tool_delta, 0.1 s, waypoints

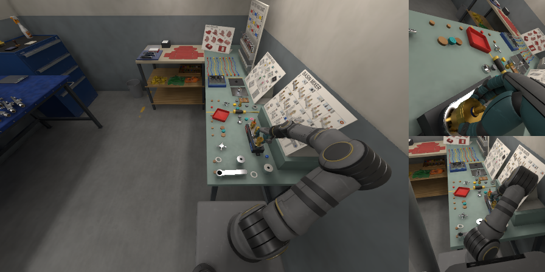R 328 627 499, 0 100 -1, -33 1 95, 32, tips 12 16 104, 20 60 105, 5 61 105. Base. Head 0 50. Camera 1516, 0 77 64, 100 0 0

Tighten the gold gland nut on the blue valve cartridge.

R500498501500501605486t502522494i498490498m499490497 B500500500 E499501
